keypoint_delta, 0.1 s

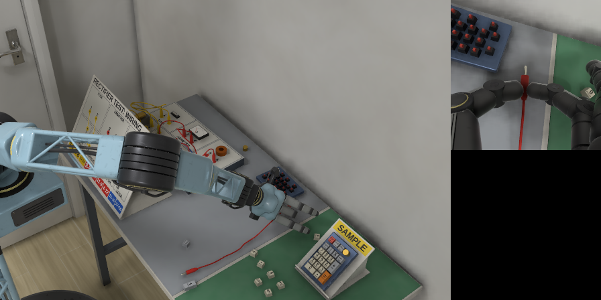R 199 1320 1246, 59 70 40, 68 -16 -72, 3, tips 0 -16 159, 30 92 177, 0 11 160, -30 93 177. Base. Camera 1358, 0 65 76, 100 -1 0

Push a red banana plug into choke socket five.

R501476501497507493491508499t500510493i500502499m500485491r500501500 B500500500
